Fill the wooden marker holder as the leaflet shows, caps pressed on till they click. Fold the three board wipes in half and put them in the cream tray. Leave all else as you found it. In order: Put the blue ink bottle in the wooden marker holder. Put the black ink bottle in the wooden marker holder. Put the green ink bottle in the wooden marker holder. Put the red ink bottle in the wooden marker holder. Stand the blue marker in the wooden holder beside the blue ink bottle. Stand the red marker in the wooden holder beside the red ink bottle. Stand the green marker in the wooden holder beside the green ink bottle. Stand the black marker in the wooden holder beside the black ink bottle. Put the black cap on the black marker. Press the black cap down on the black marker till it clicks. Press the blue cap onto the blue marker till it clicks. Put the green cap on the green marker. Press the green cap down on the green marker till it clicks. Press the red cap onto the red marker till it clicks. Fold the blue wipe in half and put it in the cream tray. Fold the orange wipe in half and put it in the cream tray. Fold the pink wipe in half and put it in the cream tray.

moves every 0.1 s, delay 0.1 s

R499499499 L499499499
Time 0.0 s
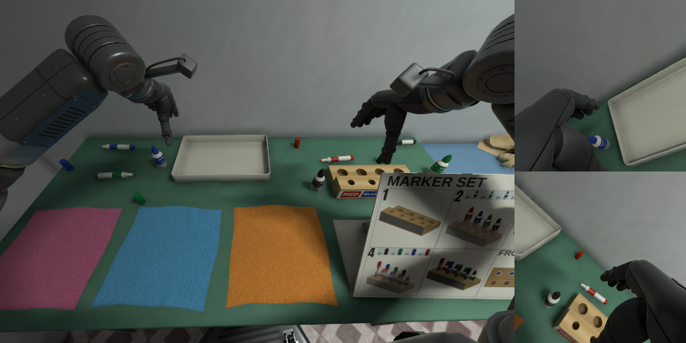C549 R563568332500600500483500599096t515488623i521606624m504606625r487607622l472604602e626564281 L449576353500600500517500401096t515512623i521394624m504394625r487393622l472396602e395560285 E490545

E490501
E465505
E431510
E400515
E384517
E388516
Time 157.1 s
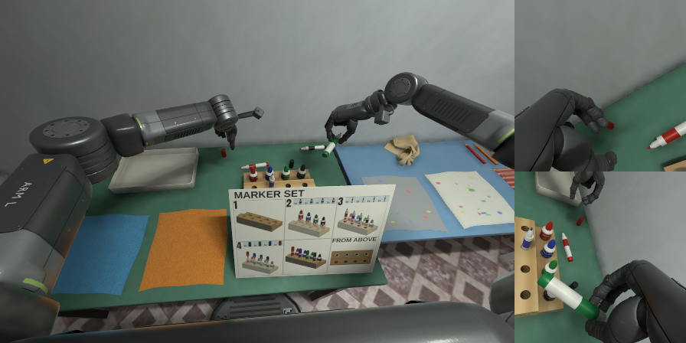C552 R566612372500600500417500556013t515529625i524558625m506557625r490543556l478542551e620558291 L479631386501600496518495402032t515477625i523429625m506430625r490460566l478461559e426565311 E496552

L518518502
L518518502
L517519502
L516519502
L513520501
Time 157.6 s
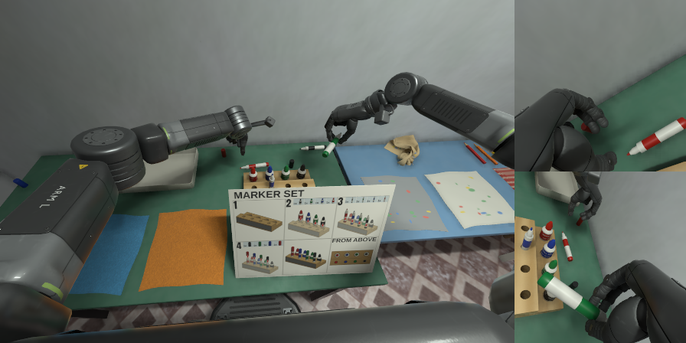C552 R566612372500600500417500556013t515529625i524558625m506557625r490543556l478542551e620558291 L488641387501600495518495402032t515477625i523429625m506430625r490460566l478461559e437571311 E496552

Rt500517496 L510521500e521511499
L505524499e517511498
L501524498
L500523497
L500520497
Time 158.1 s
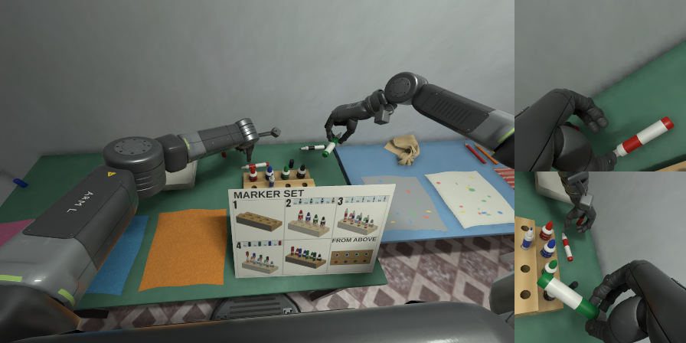C552 R565612372500600500417500556013t515529626i524558625m506557625r490543556l478542551e619558291 L492652388501600495518495402032t515477625i523429625m506430625r490460566l478461559e444577310 E496552

L499514498
L499509498
hold
hold
hold
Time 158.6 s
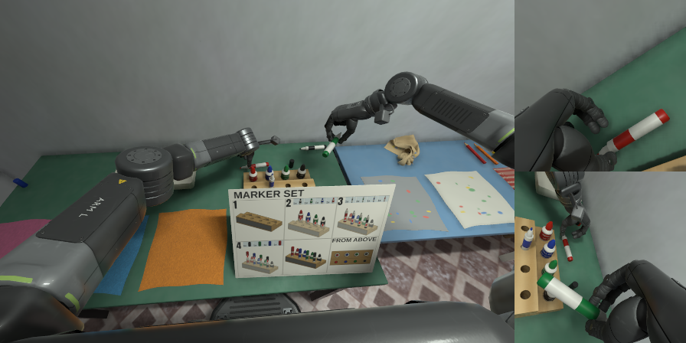C552 R565612372500600500417500556013t515529626i524558625m506557625r490543556l478542551e620558291 L492658387501600496518495402032t515477625i523429625m506430625r490460566l478461559e446580309 E496552

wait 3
L498499498
hold
hold
L499498499
hold
hold
L499500499
L499501499
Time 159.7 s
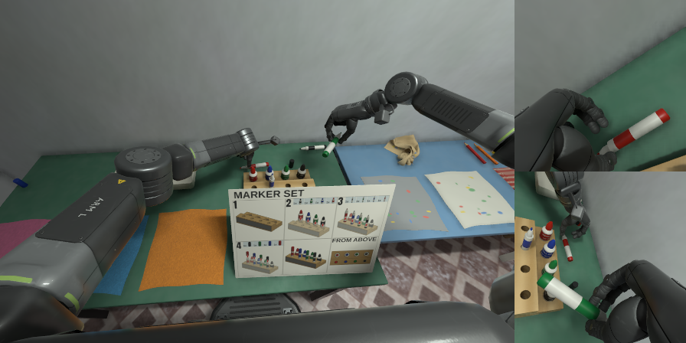C552 R565612372500600500417500556013t515529626i524558625m506557625r490543556l478542551e620558291 L492658387501600496518496402032t515477625i523429625m506430625r490460566l478461559e446580309 E496552

L499503499
L500505499
L500507498
L500508498e507511495
L499508499e507512495
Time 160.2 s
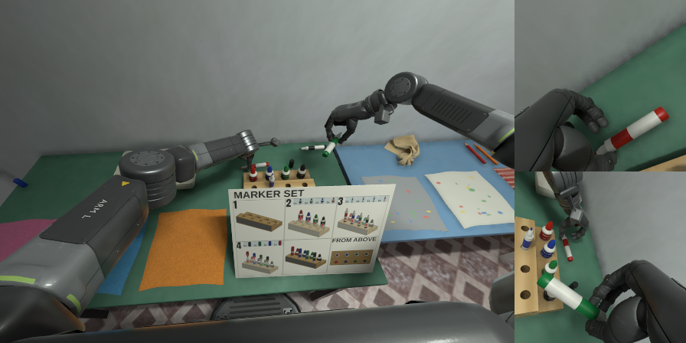C552 R565612372500600500417500556013t515529626i524558625m506557625r490543556l478542551e620558291 L492661387501600496518496402032t515477625i523429625m506430625r490460566l478461559e448582308 E496552

L499509499e508510494
L498507499e508508497
Rt499517495 L499506499e508508496
L499504499
L499503499
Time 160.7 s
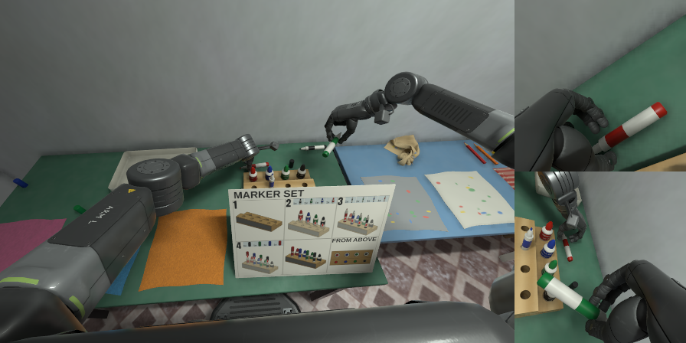C552 R565612372500600500417500556013t514529625i524558625m506557625r490543556l478542551e620558291 L492665387501600496518495402032t515477625i523429625m506430625r490460566l478461559e450586306 E496552

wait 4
L499499498
hold
hold
L499500499
hold
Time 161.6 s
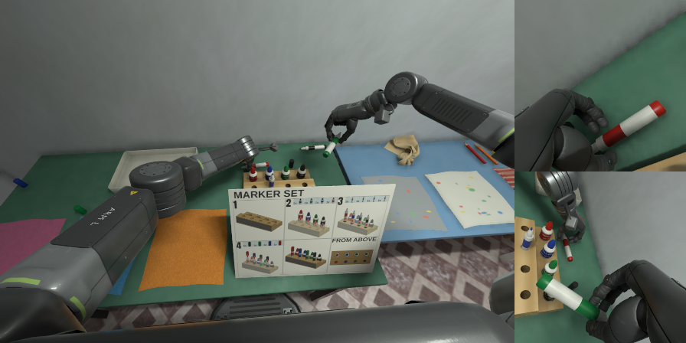C552 R565612372500600500417500556013t514529625i524558625m506557625r490543556l478542551e620558291 L492666387501600496518496402032t515477625i523429625m506430625r490460566l478461559e451587306 E496552

hold
hold
Lt500496500i500502500m500503500
L499499498t500494500i500504500m500505500
Lt500494500m500505500
Lt500494500i500504500m500505500
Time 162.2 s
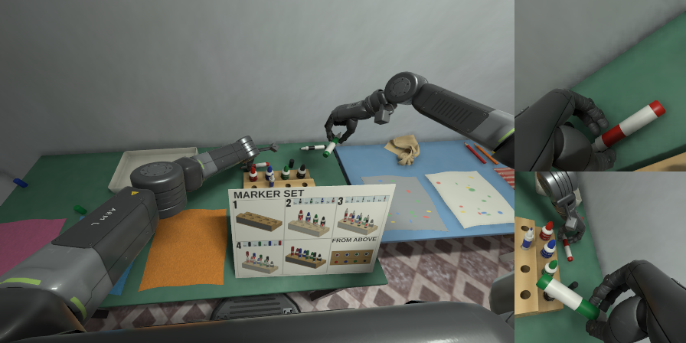C552 R565612372500600500417500556013t514529625i524558625m506557625r490543556l478542551e620558291 L492666387501600496518496402023t515472625i523433625m506434625r490460566l478461559e451587306 E496552

Rt501517495i498495498m500491496 Lt500495500i500504500m500505500
Lt500495500i500504500m500505500
Lt500499500i500504501m500503500
L499499499i500504500m500500499
Lt500500499i500505500
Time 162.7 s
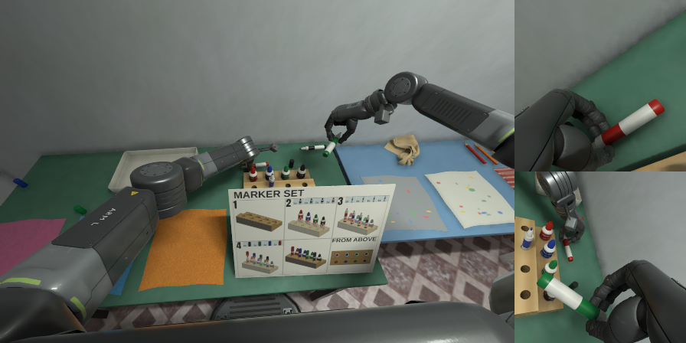C552 R565612372500600500417500556013t514529625i523558625m507557625r490543556l478542551e620558291 L492666387501600496518496402016t515469625i523438626m506438626r490460566l478461559e451587306 E496552

Lt500496499i500502499m500502499
Lt500490497i500503499m500505499r500500499l500500499
Lt501484496i499505498m500507498r500500497l501500497
L499500498t501483495i499507498m499508497
Lr500500497
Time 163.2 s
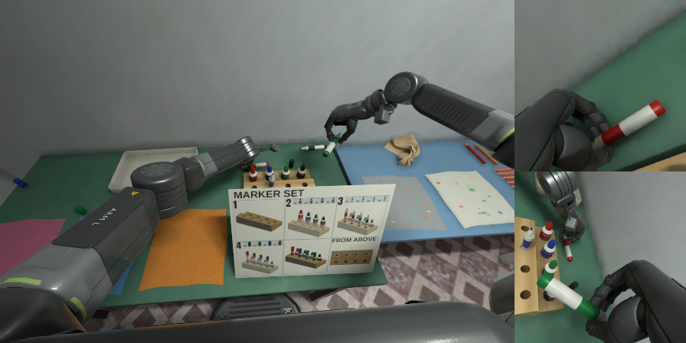C552 R565612372500600500417500556013t514529625i523558625m507557625r490543556l478542551e620558291 L492666387501600496518496402014t515467624i524439625m507438625r490460563l479461557e451587306 E496552

Lr500500497l501500498
L499499499i499508498l500500498
Lr500500497l500500498
Lr500500497l500500498
L499500498
Lt502484495r499499498l500499498
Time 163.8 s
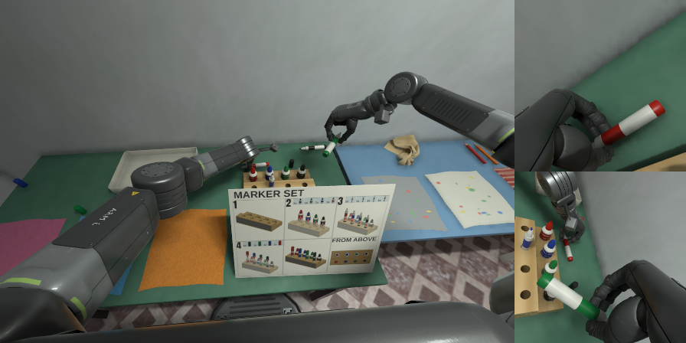C552 R565612372500600500417500556013t514529625i523558625m507557625r490543556l478542551e619558291 L492666387501600496518496402013t515467625i524439626m506439625r491460559l479461554e451587306 E496552

Ri500496499
L499499498
Lm500508497r500499499l500499499
hold
L499500499
Lr500499499l500499499
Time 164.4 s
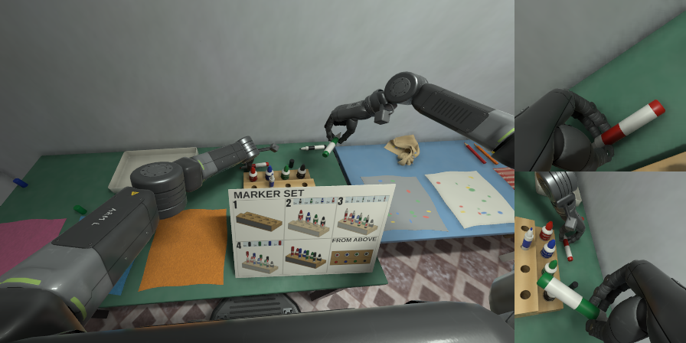C552 R565612372500600500417500556013t514529625i523558625m507557625r490543556l478542551e619558291 L492666387501600496518496402013t515467625i524439626m506439625r490459557l478459552e451587306 E496552

hold
L499499498
hold
hold
hold
